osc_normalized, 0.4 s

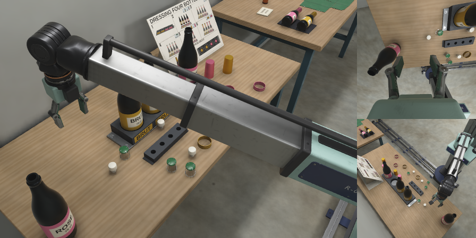R 861 291 336, 9 -1 -100, -10 -100 0, 64. Camera 263 581 911, 44 -56 -70, -78 -62 0

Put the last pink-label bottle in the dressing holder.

[-0.167, 0.549, -0.035, 0.004, 0.078, 0.220, -0.33]
